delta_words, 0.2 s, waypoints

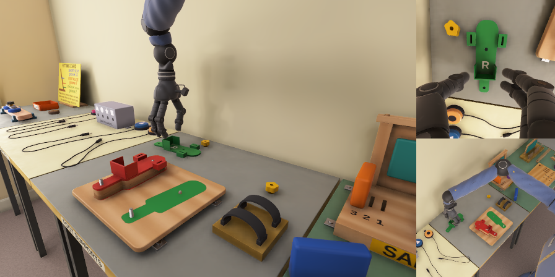R -141 255 822, 1 100 -1, -54 0 -84, 67, tips 0 -46 176, 15 44 178, -15 44 178. Camera 1112, 0 34 94, 100 0 0

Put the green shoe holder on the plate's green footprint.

R down 1 tipaway 0 open 1t500500500i500500500m500501500
